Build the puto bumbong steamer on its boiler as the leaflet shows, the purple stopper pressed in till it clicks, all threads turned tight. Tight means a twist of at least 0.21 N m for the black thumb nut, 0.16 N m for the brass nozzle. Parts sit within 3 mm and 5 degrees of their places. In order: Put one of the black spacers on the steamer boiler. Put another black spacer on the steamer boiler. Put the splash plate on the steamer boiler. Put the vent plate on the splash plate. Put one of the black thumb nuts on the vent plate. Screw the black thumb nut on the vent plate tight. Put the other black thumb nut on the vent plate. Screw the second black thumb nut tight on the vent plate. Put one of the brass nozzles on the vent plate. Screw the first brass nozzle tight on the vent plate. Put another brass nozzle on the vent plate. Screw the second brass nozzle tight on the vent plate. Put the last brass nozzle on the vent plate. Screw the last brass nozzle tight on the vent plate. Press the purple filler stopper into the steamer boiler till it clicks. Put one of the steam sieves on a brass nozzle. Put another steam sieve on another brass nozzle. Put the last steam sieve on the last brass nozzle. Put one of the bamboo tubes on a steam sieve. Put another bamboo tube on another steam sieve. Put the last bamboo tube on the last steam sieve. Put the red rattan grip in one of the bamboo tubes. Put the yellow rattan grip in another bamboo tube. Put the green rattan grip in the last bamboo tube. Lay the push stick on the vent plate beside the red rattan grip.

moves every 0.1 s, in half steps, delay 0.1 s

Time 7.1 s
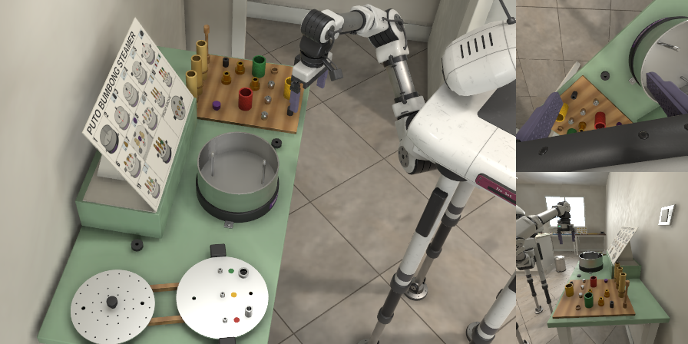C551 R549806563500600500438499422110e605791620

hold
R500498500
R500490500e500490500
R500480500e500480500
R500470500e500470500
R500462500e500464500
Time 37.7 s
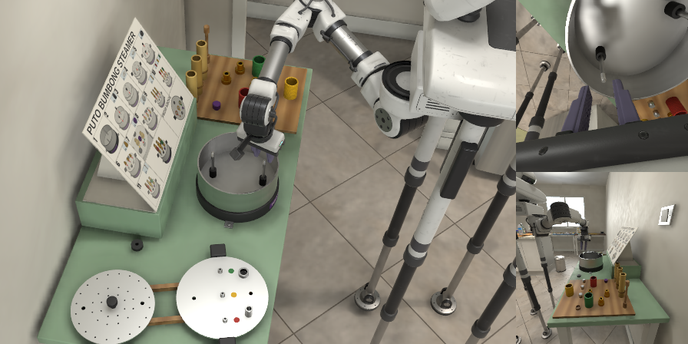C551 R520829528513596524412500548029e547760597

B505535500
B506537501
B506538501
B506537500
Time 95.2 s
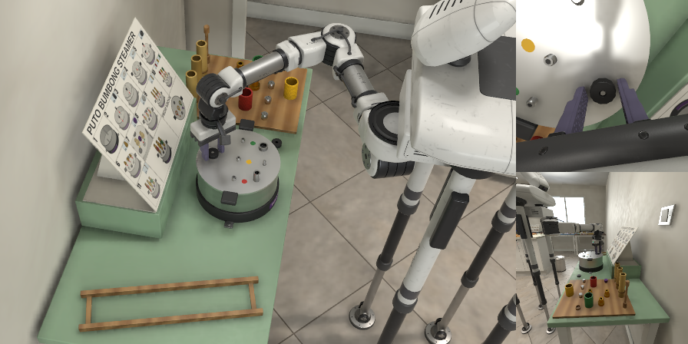C551 R488838540499600500430499428040e566780586

R500500500500476500500
hold
R500500500500500500460
R500502500
hold
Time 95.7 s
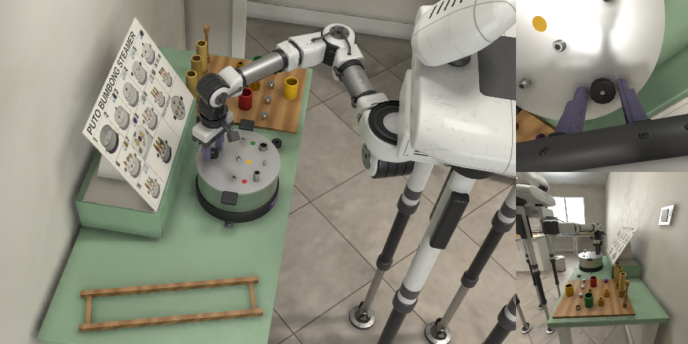C551 R488838540499600500438499421040e566780586

hold
hold
hold
hold
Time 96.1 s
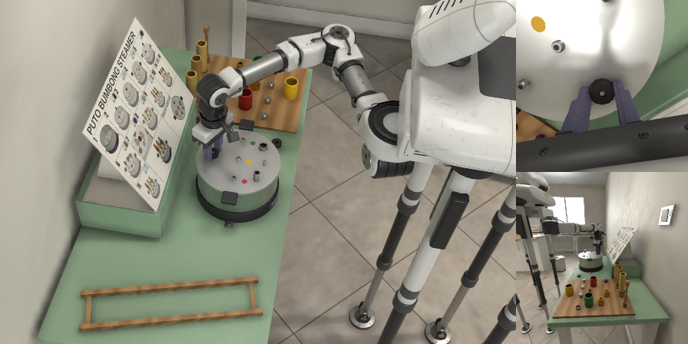C551 R487838540499600500438499421029e566780586

hold
R500500500500544500500
R501500502500588500500
R501500502500606500500
R501500502500606500500
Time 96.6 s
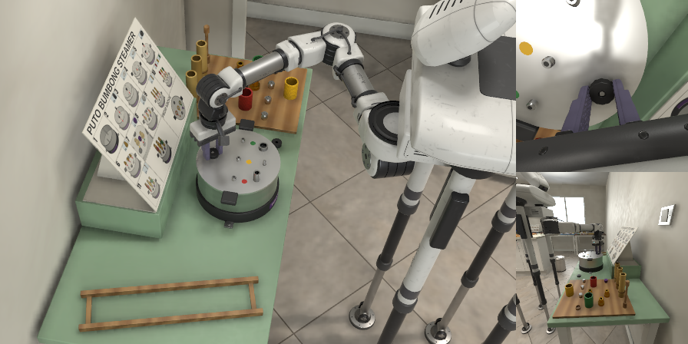C551 R487838539499600500408499462029e566778586

R501500502500606500500
R501500502500606500500e503496501
R501500502498606501500
R501500502498606501500
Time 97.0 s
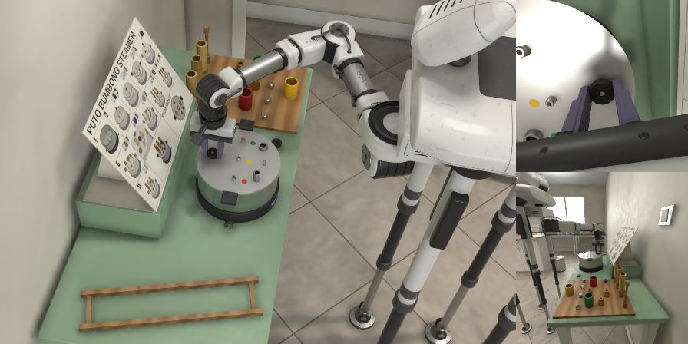C551 R487838540499600500408499538029e566777585

R503500501498606501500
R503500501500606500500
R503500501500606500500
R503500501500608500500
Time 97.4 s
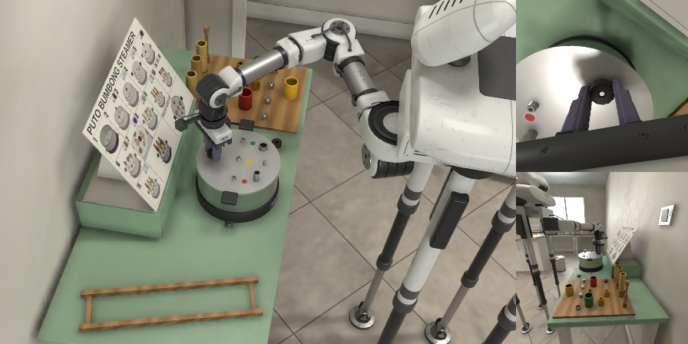C551 R487838540499600500462500592029e566774585

R503500501499608498500
R503500501499606498500e503496501
R503500501499606498500
R503500501499600498500
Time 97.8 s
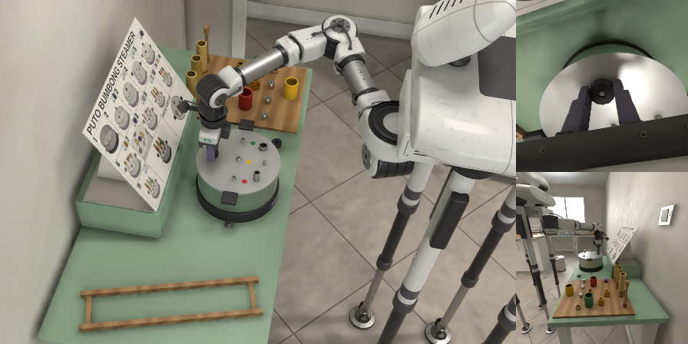C551 R487838540499600500538500592029e566773585

R503500501500566500500
R501500502500528500500
hold
hold
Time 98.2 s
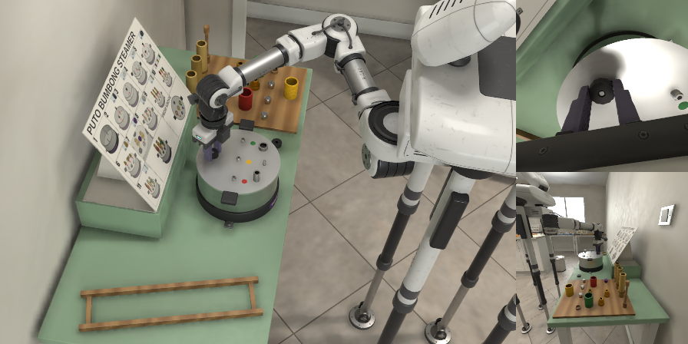C551 R487838539499600500561500579029e566771585

R501500502500506500512
hold
hold
hold
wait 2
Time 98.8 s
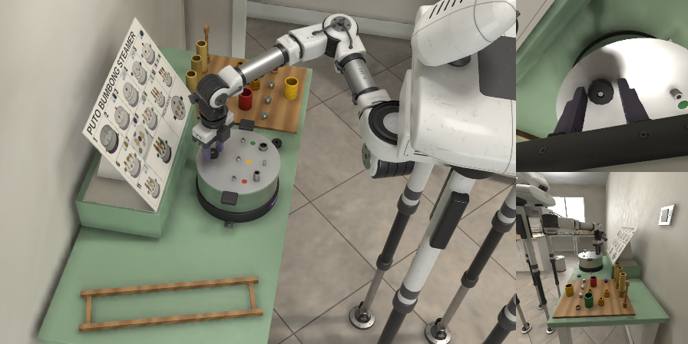C551 R488838540499600500563500578041e566771585

hold
hold
R502478499500498500500
R503458501500494500508
R508460507500484500500
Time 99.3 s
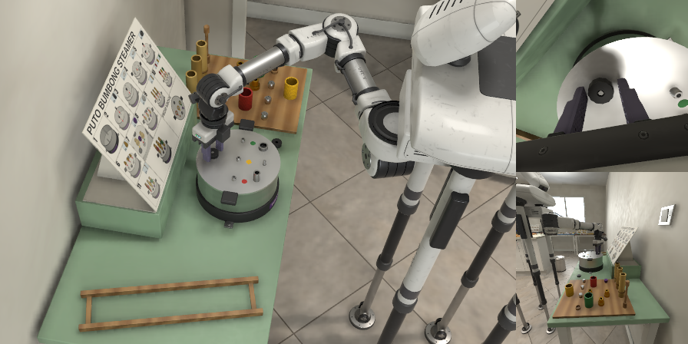C551 R488835540499600500562500578041e567769585

R515474513499474498500
R521486521500462500500
R527496525500452500500
R534500528500442500500
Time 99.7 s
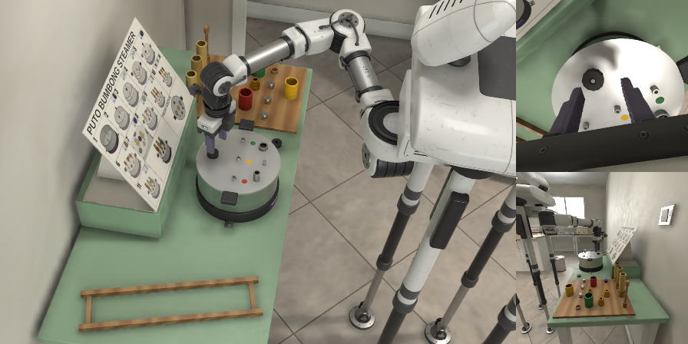C551 R491830543499600500543500590049e573769586

R538502533500432500500
R542502537500424500500
R546502540500418500500
R547504542500416500500
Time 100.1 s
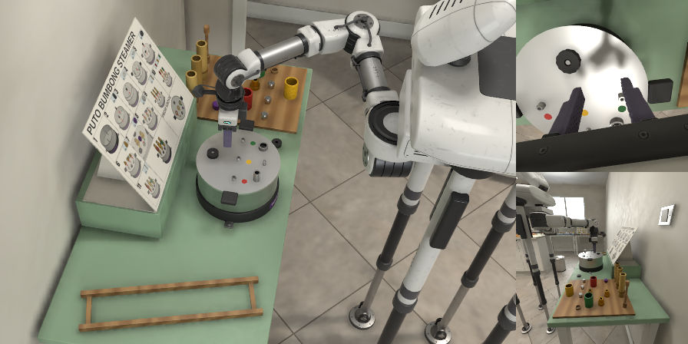C551 R500831550499600500492500600049e585772588

R546504540500416500500
R546504540502416499500
R549504541502416499500e560522500
R549506541500416500500e561524497
